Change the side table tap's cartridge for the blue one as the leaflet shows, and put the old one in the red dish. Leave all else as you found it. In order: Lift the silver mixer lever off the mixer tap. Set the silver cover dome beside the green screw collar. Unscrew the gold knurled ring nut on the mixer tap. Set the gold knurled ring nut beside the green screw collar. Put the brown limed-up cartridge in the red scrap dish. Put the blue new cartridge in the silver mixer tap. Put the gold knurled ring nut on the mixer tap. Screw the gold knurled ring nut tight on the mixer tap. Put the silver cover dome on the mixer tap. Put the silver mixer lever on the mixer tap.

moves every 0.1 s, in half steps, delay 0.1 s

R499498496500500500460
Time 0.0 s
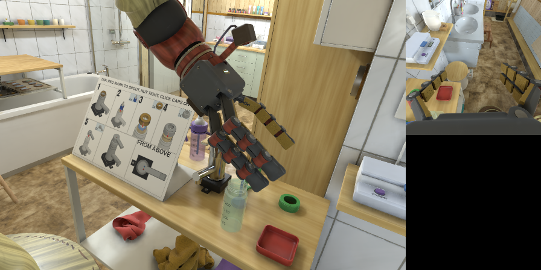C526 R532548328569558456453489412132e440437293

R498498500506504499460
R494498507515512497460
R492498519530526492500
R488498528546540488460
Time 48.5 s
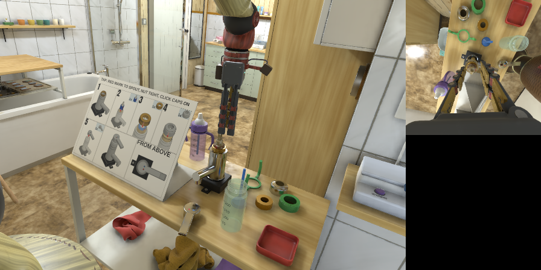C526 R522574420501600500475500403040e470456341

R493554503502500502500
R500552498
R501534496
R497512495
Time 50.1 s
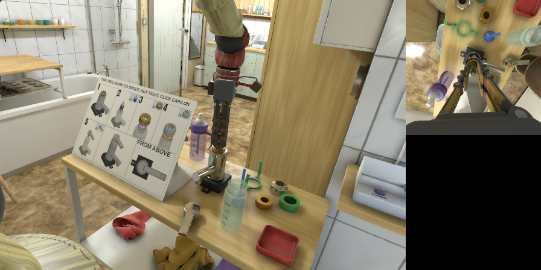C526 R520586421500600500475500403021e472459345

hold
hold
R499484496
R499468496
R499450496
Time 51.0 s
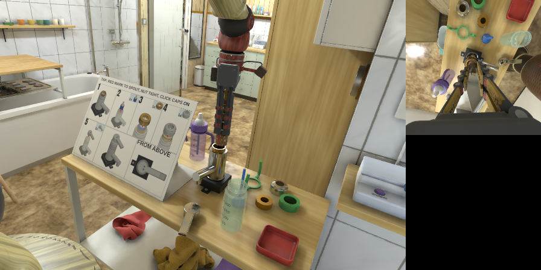C526 R523574416500600501474501403021e470454338

R549492406498504500500
R553496401498504500500
R552498403498504500500
R552500405498506500500
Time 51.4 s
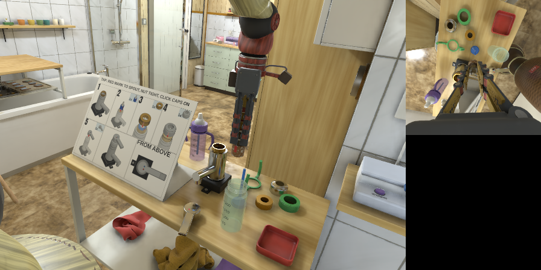C526 R534574397499600501471500404021e472451328

R552502403498506500500
R552506403498506500500
R552512403498506500500
R549526406
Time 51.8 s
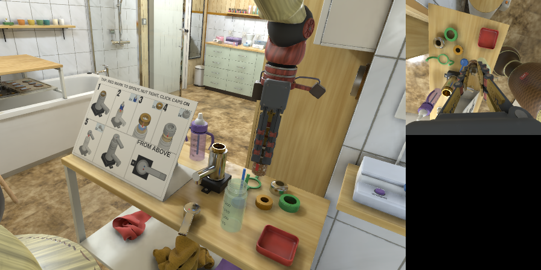C526 R543575380499600500468500405021e474450323

R548542414498504498500
R539562427498506498500
R531578441
R521590462500504500500
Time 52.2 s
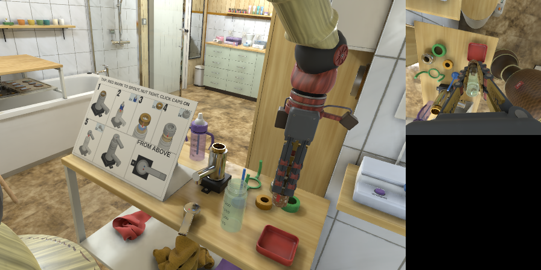C526 R553588362499600500464500407021e482453319

R513586478
R504568491
R499542496
R496518499
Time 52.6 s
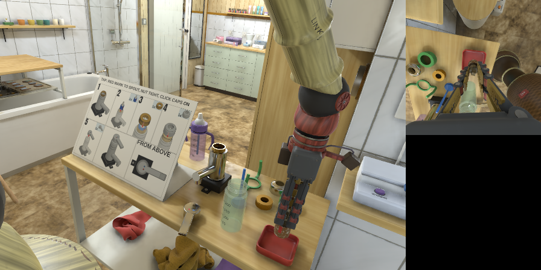C526 R555602360499600500463500407021e489459321

R496504499500500498500
hold
hold
R500508498
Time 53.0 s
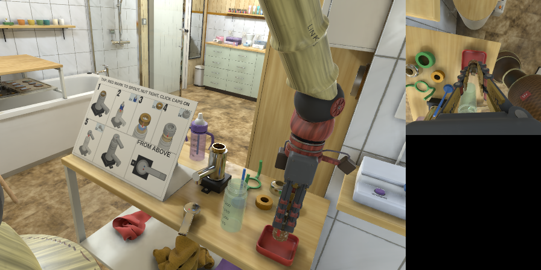C526 R554603360500600500463500407021e489460321

R502520498
R500532498
R500536498
R498530498
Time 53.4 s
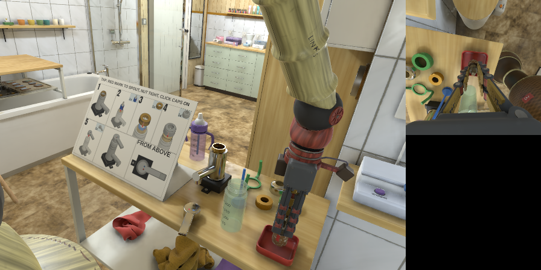C526 R555608360499600500463500407021e491462323

R498520498500500500510
R498508498500500498509
hold
hold
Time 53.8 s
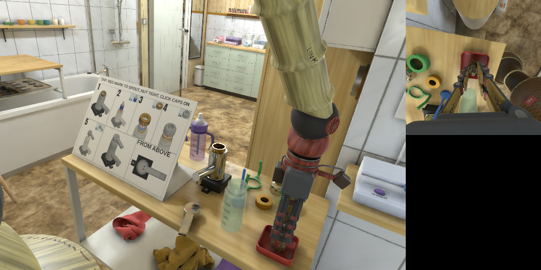C526 R555612360500600500463500407021e494464324

hold
hold
hold
hold
